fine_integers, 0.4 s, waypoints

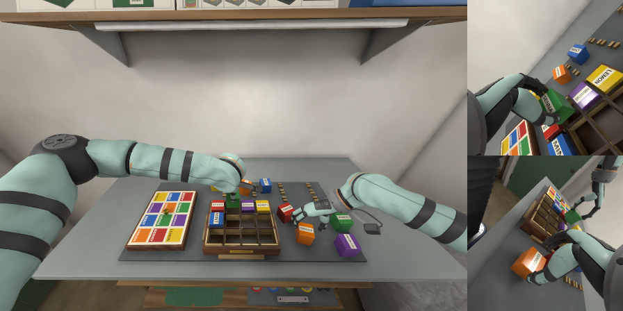R 451 -209 81, 0 0 -100, 19 98 0, 58, tips 13 4 105, 20 74 105, 5 75 105. L 530 30 128, 0 0 -100, -100 -5 0, 41, tips 13 -12 104, 20 -66 106, 5 -66 105. Base. Camera 158 4 539, 83 5 -56, 6 -100 -1
45084,-20915,8089,2981,31258,43,5833,1292,355,10486,2037,7432,10515,531,7464,10536,52962,3015,12841,-22747,21640,37,4116,1258,-1199,10439,2015,-6588,10552,531,-6563,10537,0,0,0

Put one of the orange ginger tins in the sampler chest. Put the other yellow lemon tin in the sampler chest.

45139,-20743,6382,2854,31371,38,4984,1292,655,10486,2037,6832,10515,531,6964,10536,52963,3026,10594,-22609,21699,158,2645,1357,-2300,10254,1976,-6109,10509,508,-5931,10415,-13,-1,0
